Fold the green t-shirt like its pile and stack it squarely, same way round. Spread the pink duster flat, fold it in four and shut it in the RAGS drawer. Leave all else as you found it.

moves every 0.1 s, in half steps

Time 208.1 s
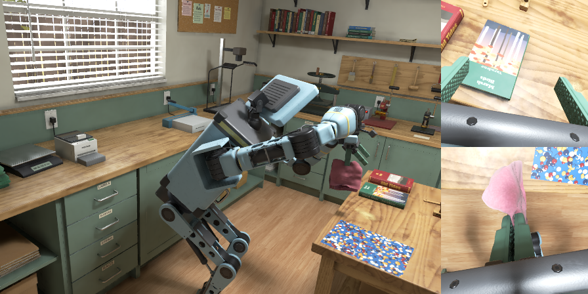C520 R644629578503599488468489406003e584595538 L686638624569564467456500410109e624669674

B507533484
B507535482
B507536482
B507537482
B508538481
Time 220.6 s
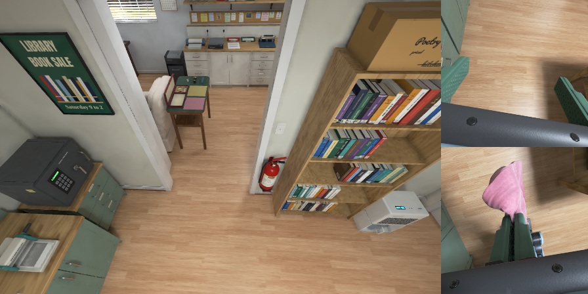C549 R334797058511599506599489493003e387762010 L280806087515564575598500480109e245837015

B504500500
B508500500
B513500500
B517500500
B520500500
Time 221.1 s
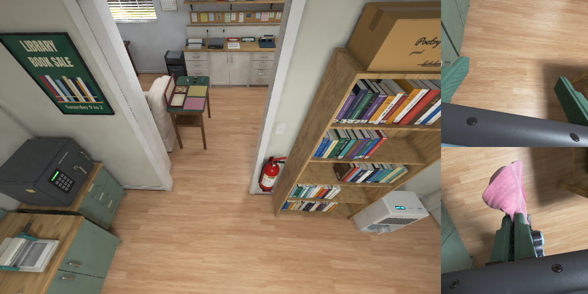C549 R335796064511599506599489493003e387762015 L280806093515564575598500480109e245837020

B523500501
B527500501
B531500500
B534500500
B538500501
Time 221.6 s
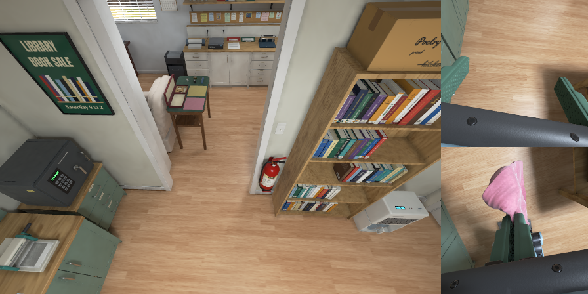C549 R335796081511599506599489493003e388762030 L281806110515564575598500480109e246837036

B541500501
B544501500
B547501500
B550500501
B553500501
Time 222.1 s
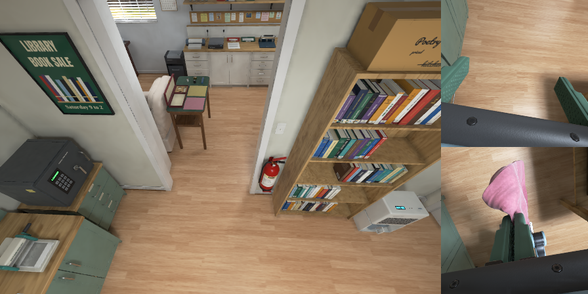C549 R336796106511599506599489494003e389762055 L282806135515564575598500481109e247837060

B555500501
B558501501
B561501501
B563500501
B565500501
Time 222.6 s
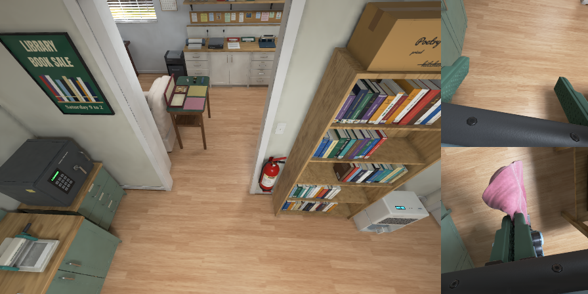C549 R338797139511599506599489494003e391762088 L283806168515564575598500481109e249837092

B566501501
B568501501
B570500501
B571500501
B572500501
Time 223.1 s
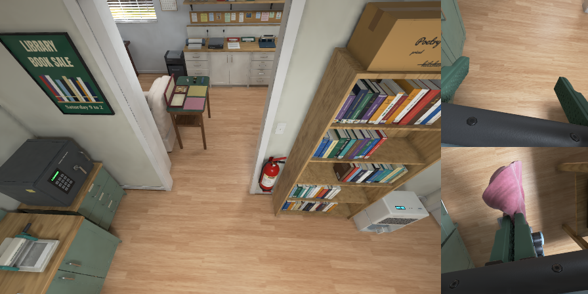C549 R339797178511599506599489494003e392762126 L284806206514564575598500481109e250837130

B573501501
B574501501
B575501501
B576500501
B575500501
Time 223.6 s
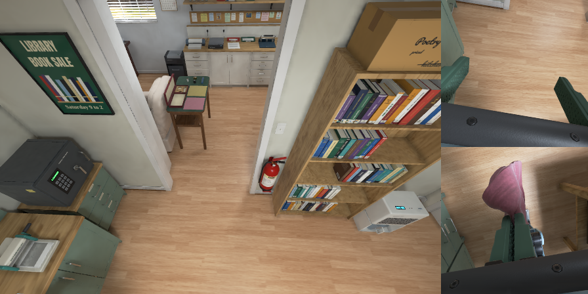C549 R340797219511599506599489495003e394762168 L285806248514564575598500482109e252837171

B575501501
B575501501
B575500501
B574500501
B573501501
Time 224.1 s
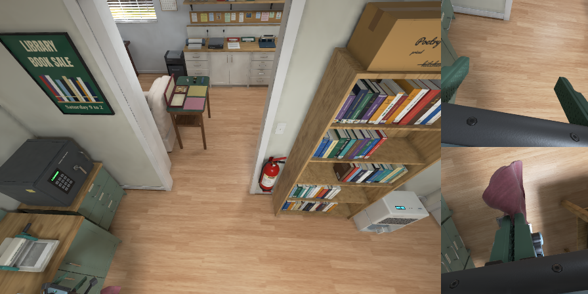C549 R342797260511599506599489495003e395762209 L287806289514564576598500482109e253837212

B572501501
B571501501
B569500501
B568500501
B567500501
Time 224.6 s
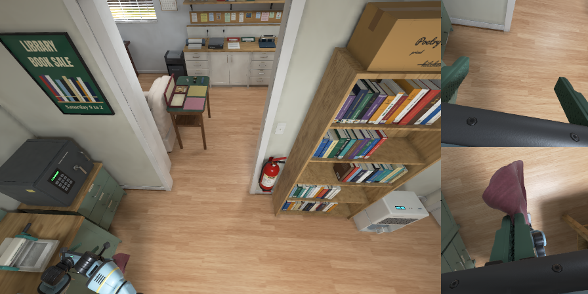C549 R343796299511599507599489495003e396762248 L287806327513564576598500482109e254837250

B565501501
B562501501
B560500501
B559500501
B556500501
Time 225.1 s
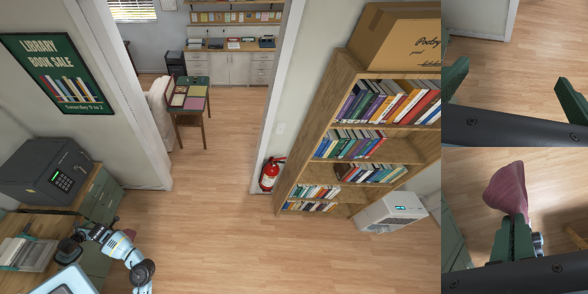C549 R343797333511599507599489496003e397762283 L288806360513564576599500483109e255837284

B553501500
B550501500
B547500501
B545500501
B542500501
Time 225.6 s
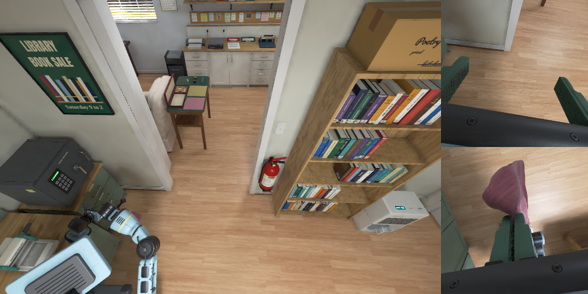C549 R344797359511599507599489496003e398762310 L288806387513564576599500483109e256837311

B538500500
B534500500
B531501501
B527501501
B524500500
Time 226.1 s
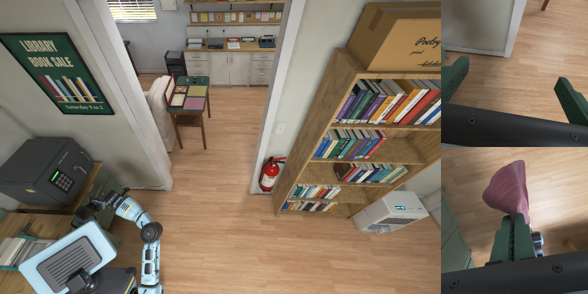C549 R344797377511599507599489496003e398762329 L288806404513564576599500483109e256837330

B521500500
B517500500
B513500500
B509500500
B505500500
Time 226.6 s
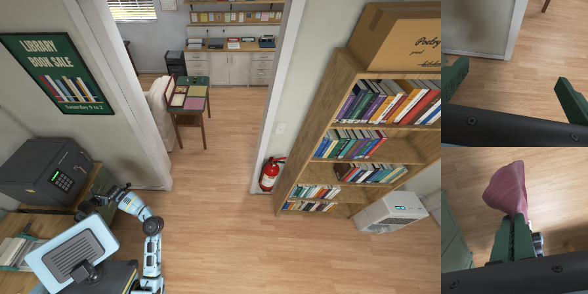C549 R344797384511599507599489496003e398762337 L289806412513564576599500483109e256837338

B502500500
B503498500
B508494500
B513490500
B518487499
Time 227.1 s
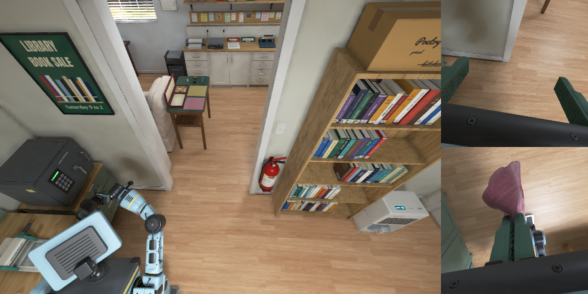C549 R347797388511599507599489496003e401762341 L292806416513564576599500483109e259837342

B522484499
B526481499
B530477499
B534474499
B537472498
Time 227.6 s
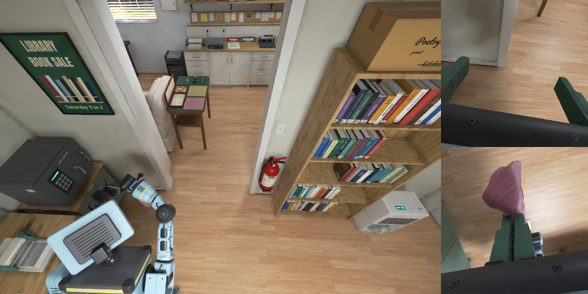C549 R361796404511599507599489496003e413762355 L305806432513564576598500483109e271837357

B540470498
B543468498
B546466498
B548464498
B549463498
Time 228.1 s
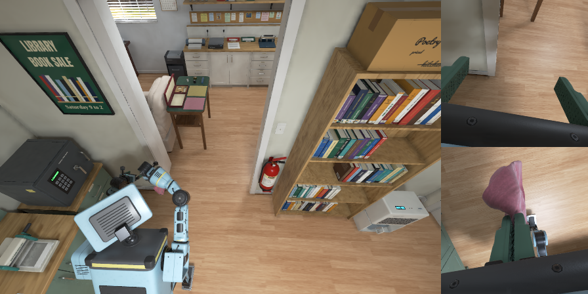C549 R381797428511599506599489495003e433762378 L326806456514564576598500482109e291837380

B550462498
B550462498
B552461498
B552461498
B551462498
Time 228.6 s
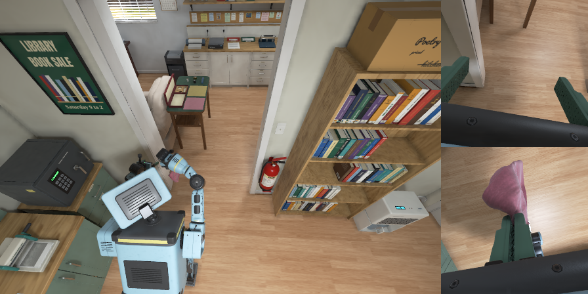C549 R405797455511599506599489494003e456762405 L350806484514564575598500481109e314837408

B549463498
B548464498
B546466498
B544467498
B541469498
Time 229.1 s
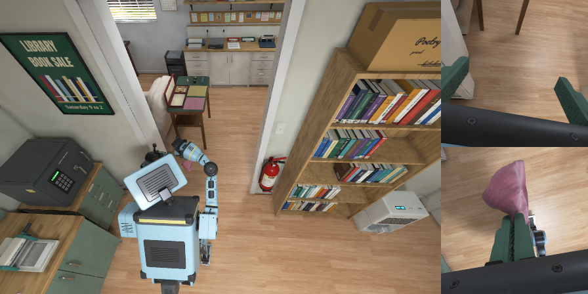C549 R427797479511599506599489493003e478762429 L372806508515564575598500480109e336837434

B538471498
B534474498
B530477499
B527480499
B523483499
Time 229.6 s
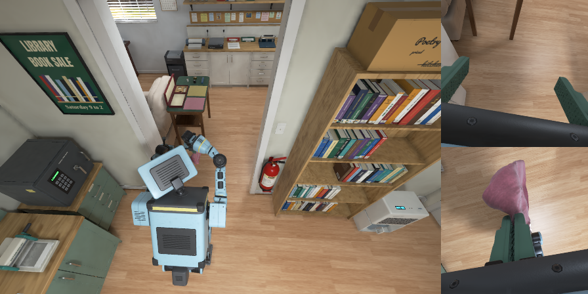C549 R442797495511599506599489493003e493762446 L387806525515564575598500480109e351837451

B518487499
B514490500
B509493500
B504496500
hold
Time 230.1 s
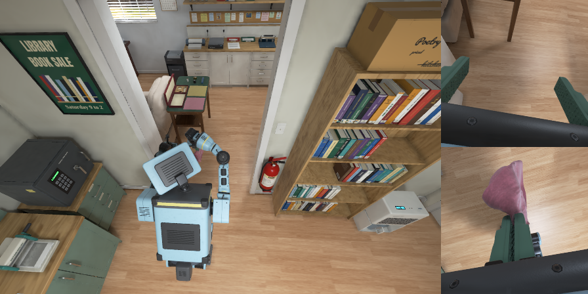C549 R446797501511599506599489493003e499762452 L392806530515564575598500480109e357837458

hold
hold
hold
hold
hold
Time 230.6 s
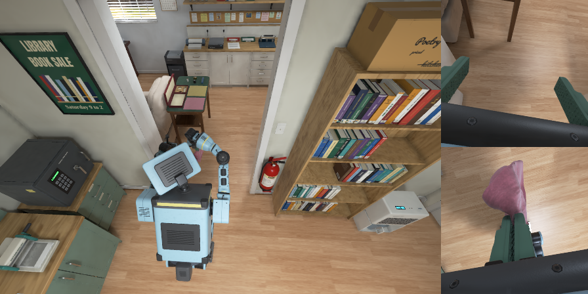C549 R446797500511599506599489493003e499762452 L392806530515564575598500480109e357837458

hold
hold
hold
hold
hold
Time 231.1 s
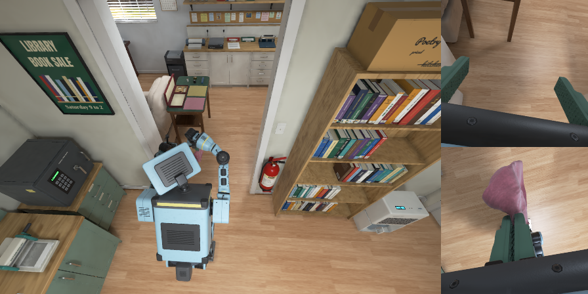C549 R446797500511599506599489493003e499762452 L392806530515564575598500480109e357837458

hold
hold
hold
hold
hold
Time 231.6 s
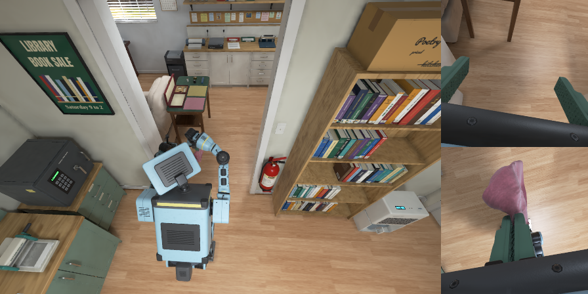C549 R446797500511599506599489493003e499762452 L392806530515564575598500480109e357837458

hold
hold
B502500499
B508501497
B516502495
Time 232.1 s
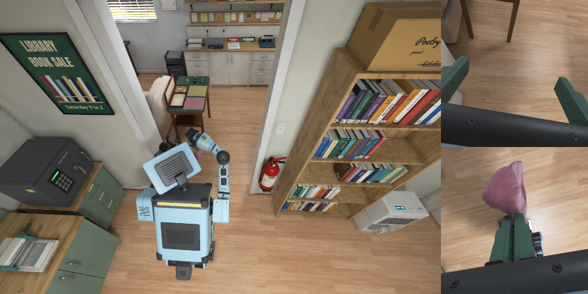C549 R447796502511599507599489492003e499762453 L393806532516564575598500479109e357837459

B524503492
B532503490
B539503487
B545504485
B550505484
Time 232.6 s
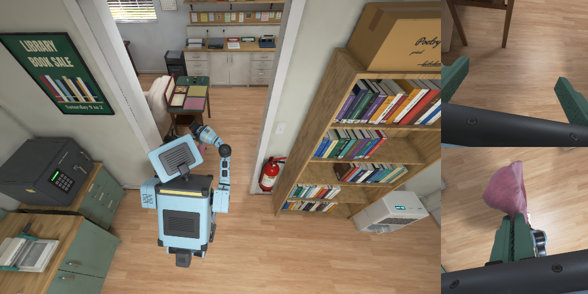C549 R453796522511599506599489488003e503762469 L400806554519564574597500475109e361837481

B555505482
B559505480
B563506479
B566506478
B568506477
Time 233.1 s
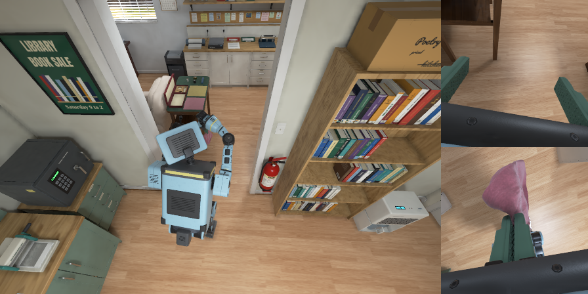C549 R466796554512599505597489480003e511762496 L416806590525564573594500467109e370837519

B570506477
B570506477
B570506477
B570506477
B568506477
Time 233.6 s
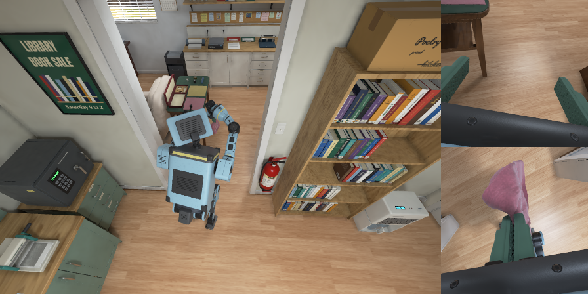C549 R483797589512599504595489471003e523762527 L437806630531564570591500459109e385837563

B565505478
B560505480
B556505482
B551505483
B546504485
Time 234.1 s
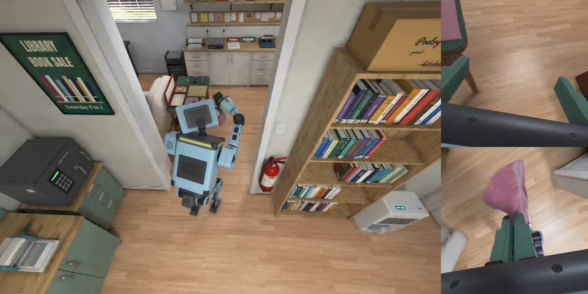C549 R500797616512599503593489465003e535762553 L456806660536564568588500452109e401837598

B540504487
B533503489
B525503491
B518502494
B511501496
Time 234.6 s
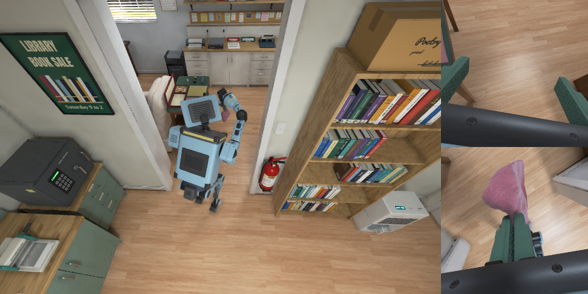C549 R508797629512599502592489461003e542762565 L466806674539564566586500449109e410837616

B505500498
B507501496
B517502492
B530504486
B541505481
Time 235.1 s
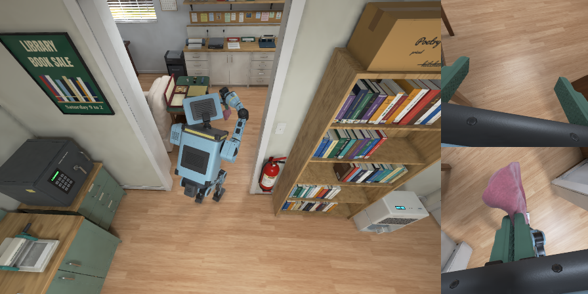C549 R515796635513599502590489458003e546762570 L474806682541564565585500447109e415837625

B549505477
B556506474
B561506471
B564506469
B565506468
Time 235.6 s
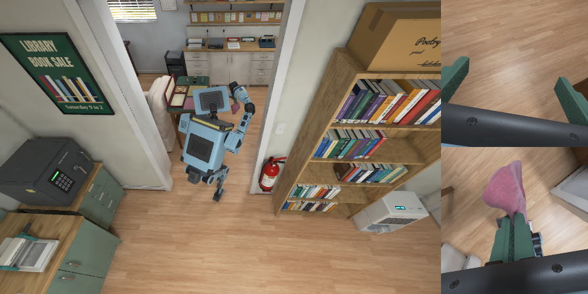C549 R540797659513599501585489449003e563762590 L505806710548564560578500438109e438837657

B563506469
B560506471
B556506473
B549506476
B540505481
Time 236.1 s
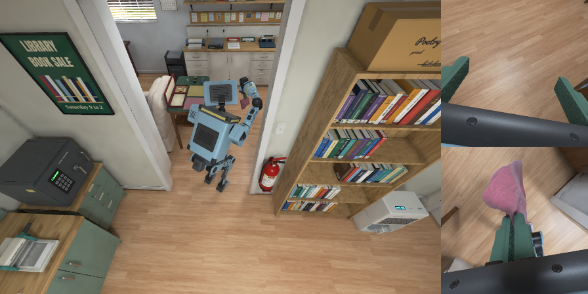C549 R566797678512599499580489440003e582762608 L536807733553564555571500430109e465837688

B530503485
B520502490
B509501495
hold
hold
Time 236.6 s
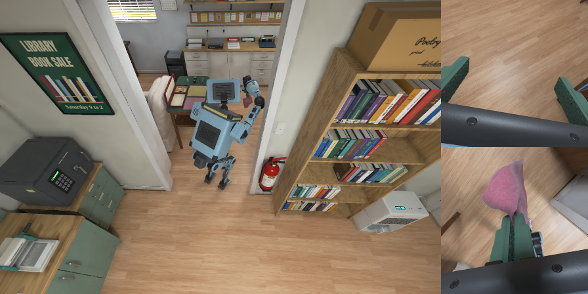C549 R572797682513599499578489438003e588762612 L543806737555564554570500428109e474837697

hold
hold
hold
hold
hold
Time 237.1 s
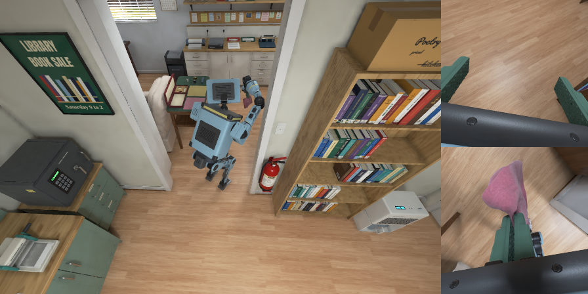C549 R572796682513599499578489438003e588762612 L543806737555564554570500428109e474837697

hold
hold
hold
hold
hold
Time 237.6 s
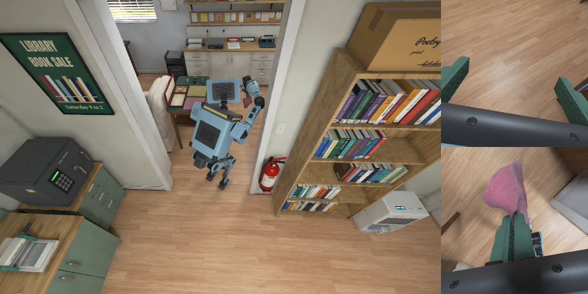C549 R572797682513599499578489438003e588762612 L543806737555564554570500428109e474837697

hold
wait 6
B501500501
B509501502
B521501505
B533502509
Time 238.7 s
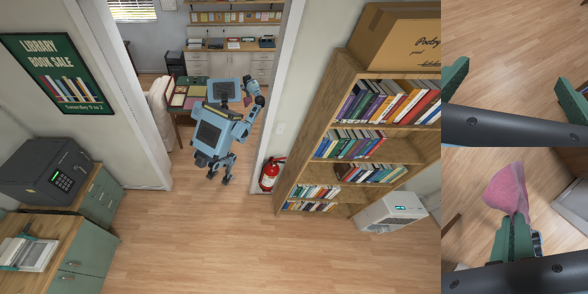C549 R573796687513599500579489439003e590762616 L544806742555564554570500429109e475837700

B544503512
B553504514
B558505515
B562505516
B564505517
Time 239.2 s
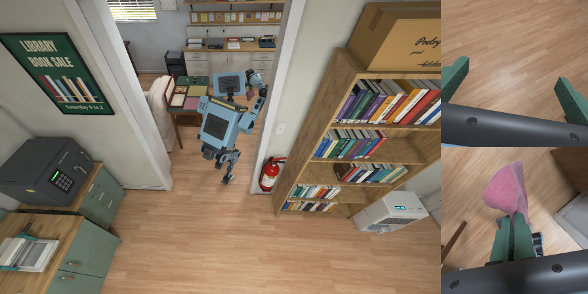C549 R584796718513599500582489444003e603762646 L552806771551564557574500433109e484837724

B563505517
B560505516
B553505514
B545504512
B535502510
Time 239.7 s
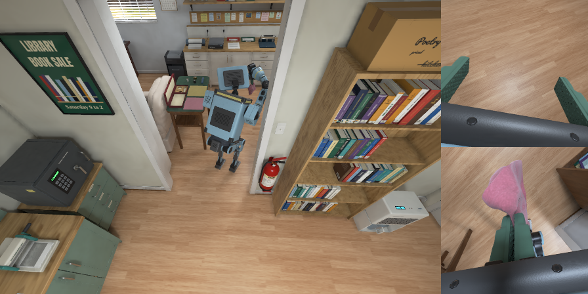C549 R592797749513599500585489448003e616762680 L557806800548564560578500437109e492837750

B524501507
B512501503
B506500501
B510499503
B522499507
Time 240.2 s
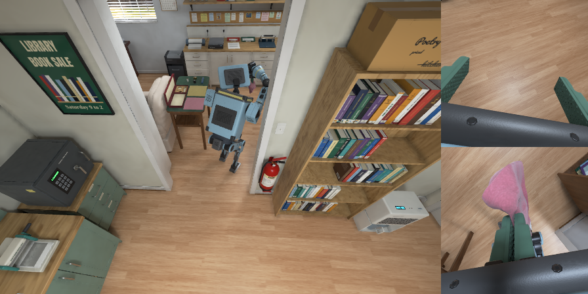C549 R593796756513599501586489450003e619762689 L558805806547564561579500438109e495837757

B535498511
B546498514
B553498516
B559497517
B563497518
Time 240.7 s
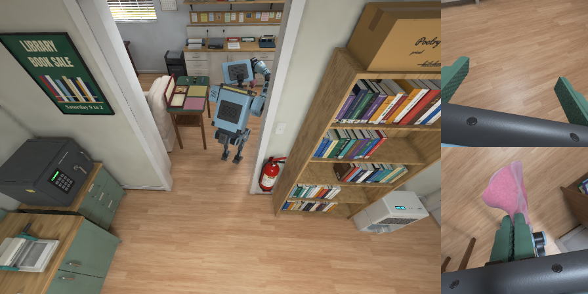C549 R601796784513599502588489455003e630762716 L563806832544564563582500443109e502837777

B565497519
B564497519
B561497519
B557498517
B550498515
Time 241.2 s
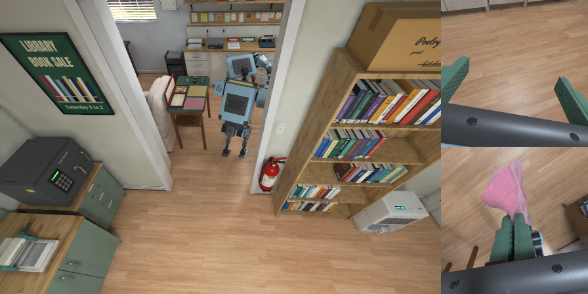C549 R609797819512599502591489461003e642762753 L567806864539564566586500449109e510837805

B542498513
B533498510
B522499507
B511499503
B505499502
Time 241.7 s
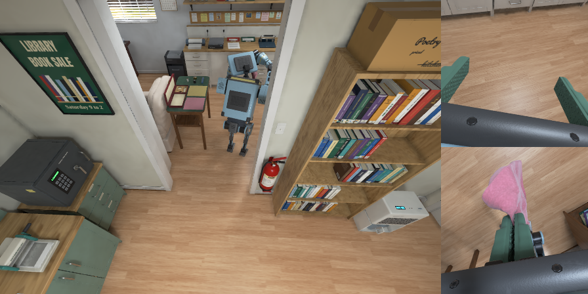C549 R611797832512599502592489463003e647762770 L568806877537564567587500451109e513837818

B510500505
B521500509
B532499513
B542498517
B549498521
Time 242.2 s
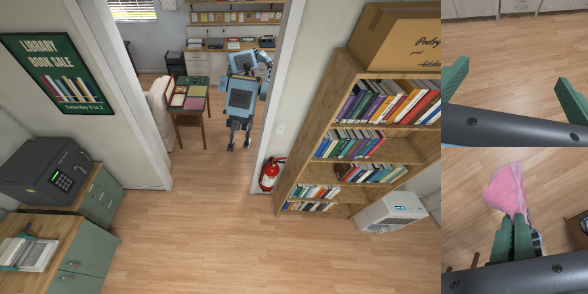C549 R611796849512599503594489468003e649762785 L566806891534564569590500456109e514837828

B556499524
B561499526
B564499527
B567499528
B567499529
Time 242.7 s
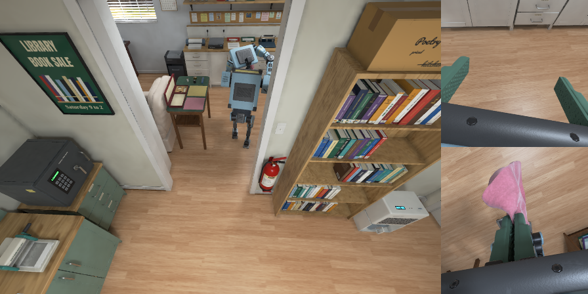C549 R608796886512599505597489477003e652762826 L559806923527564572594500465109e513837855

B566499528
B564499527
B559499525
B553499523
B546499520
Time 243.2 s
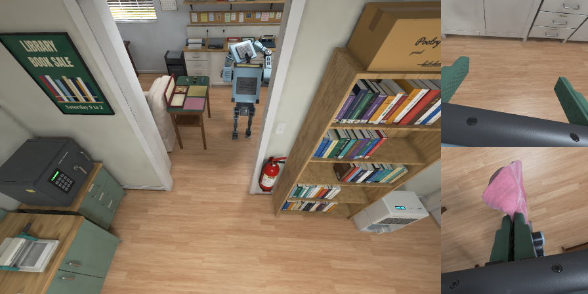C549 R601797921511599505599489487003e651762867 L549806954520564574597500474109e510837881

B538499516
B529499512
B519499509
B509500504
B505499503
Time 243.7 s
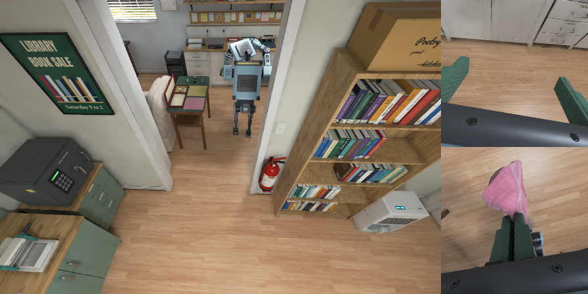C549 R598797933511599506599489490003e650762884 L545806964517564575597500478109e508837892

B509497507
B518495513
B527493519
B536490525
B543488531
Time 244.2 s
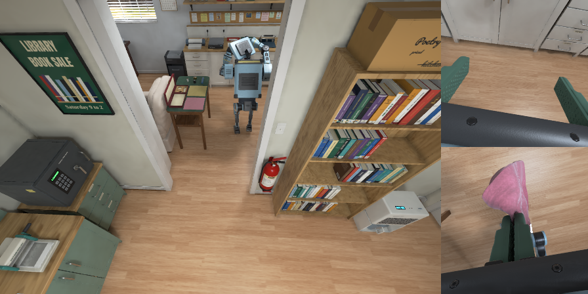C549 R593796947511599507599489497003e649762898 L538806974512564576599500484109e506837899

B550487536
B555486540
B559485542
B563484545
B566484547
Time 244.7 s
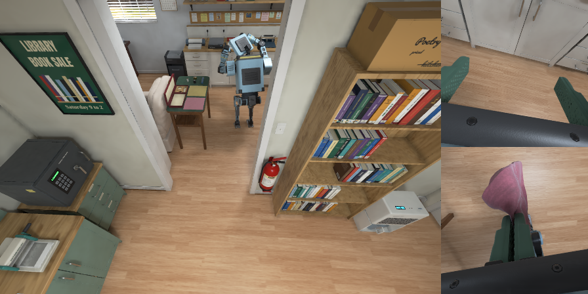C549 R579796978510599508599489513003e641762937 L519806996500564577600500500109e501837917

B568484549
B567483549
B566483548
B564484546
B560485543
